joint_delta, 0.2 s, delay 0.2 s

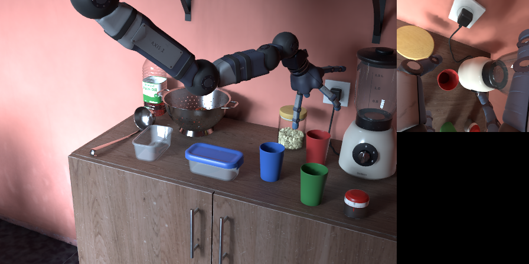R joints 38 43 66 -14 -68 97, 558 -384 212, 56 -32 -77, -50 -87 0, 108, tips 0 -62 147, 114 0 129, 0 62 147, -114 0 129. Torso joints 502. Base. Camera -954 -729 790, 81 41 -41, 45 -89 1

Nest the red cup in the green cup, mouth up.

R502506512483483516499t500500499i500500500m500500500r500500500 T456 B500500500
